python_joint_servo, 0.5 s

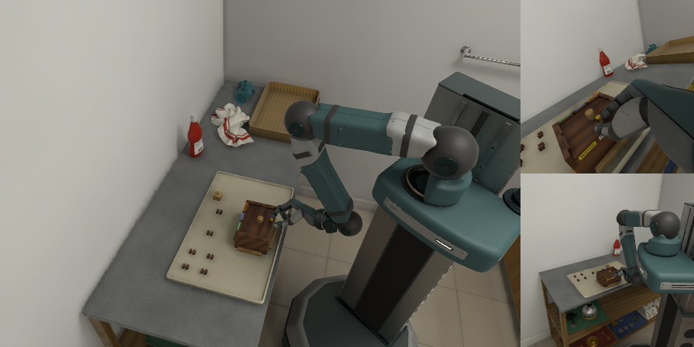R joints 69 91 127 -107 69, 223 -326 91, 76 -42 -49, -46 -89 4, 5, tips 15 33 125, 15 61 126, 6 44 70. Torso joints 771. Base. Camera 810 160 1047, -51 -49 -70, -74 67 6
arm.servo_j([1.208, 1.596, 2.223, -1.875, 1.210])
arm.gripper.move(0.005)
arm.move_thumb(0.015, 0.033, 0.125)
arm.move_index(0.015, 0.061, 0.126)
arm.move_middle(0.006, 0.044, 0.070)
torso.move(0.771)
base.move(0.000, 0.000, 0.000)

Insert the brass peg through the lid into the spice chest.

arm.servo_j([1.212, 1.571, 2.260, -1.886, 1.208])
arm.move_index(0.016, 0.062, 0.126)
arm.move_middle(0.007, 0.044, 0.074)
